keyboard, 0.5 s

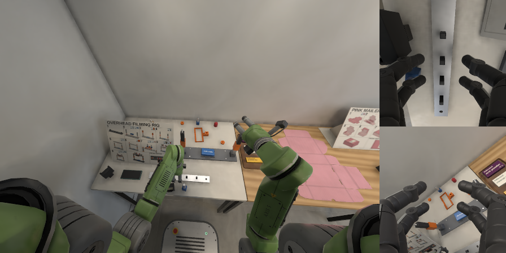R 225 413 336, 7 50 86, 75 55 -38, 45, tips 19 -31 147, 18 30 146, -18 30 146, -18 -30 146. L -68 801 295, 0 100 0, 7 0 100, 53, tips 19 35 146, 18 -34 147, -18 -34 147, -18 35 146. Base. Camera 1668, 0 77 64, 100 0 0

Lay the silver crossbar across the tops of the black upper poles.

R> x1 L> f13 s1
